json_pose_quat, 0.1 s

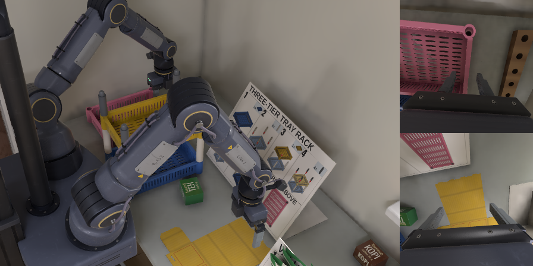R 418 -327 107, 0 0 -100, -15 -99 0, 110. L 538 317 73, -1 0 -100, 100 -5 -1, 49. Base. Camera -212 -965 1238, 43 61 -67, 83 -55 4
{"right": {"position": [0.418, -0.327, 0.107], "rotation": [0.001, 0.997, -0.077, -0.001], "gripper": 0.110}, "left": {"position": [0.538, 0.317, 0.073], "rotation": [0.002, -0.724, -0.690, 0.002], "gripper": 0.049}, "base": [0.000, 0.000, 0.000]}

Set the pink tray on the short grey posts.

{"left": {"position": [0.540, 0.325, 0.050]}}
